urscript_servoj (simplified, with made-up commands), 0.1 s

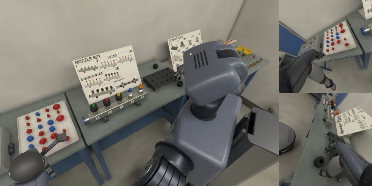R joints 132 127 -115 103 103 -90 -64, 273 -537 58, 0 0 -100, 66 75 0, 56, tips 15 11 124, 24 82 125, 6 83 125, -10 40 66, -21 39 60. L joints 23 64 4 121 63 -93 26, 471 389 168, 0 0 -100, -100 0 0, 96, tips 15 12 123, 21 -106 124, 4 -106 125, -13 -107 122, -28 -104 102. Torso joints 645. Base. Camera 56 359 761, 39 -60 -70, -83 -56 1
right: servoj([2.3053, 2.2088, -2.0028, 1.8028, 1.8008, -1.5765, -1.1214])
right: rq_move(105)
right: set_thumb([0.015, 0.011, 0.124])
right: set_index([0.024, 0.082, 0.125])
right: set_middle([0.006, 0.083, 0.125])
right: set_ring([-0.010, 0.040, 0.066])
right: set_little([-0.021, 0.039, 0.060])
left: servoj([0.3953, 1.1244, 0.0754, 2.1102, 1.1012, -1.6307, 0.4521])
left: rq_move(0)
left: set_thumb([0.015, 0.012, 0.123])
left: set_index([0.021, -0.106, 0.124])
left: set_middle([0.004, -0.106, 0.125])
left: set_ring([-0.013, -0.107, 0.122])
left: set_little([-0.028, -0.104, 0.102])
set_torso([0.645])
set_base([0.000, 0.000, 0.0000])

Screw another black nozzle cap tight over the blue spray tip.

right: servoj([2.3046, 2.2116, -2.0131, 1.8004, 1.7973, -1.5671, -1.1281])
right: rq_move(106)
right: set_index([0.023, 0.082, 0.125])
right: set_little([-0.022, 0.039, 0.059])
set_base([0.000, 0.000, -0.0002])
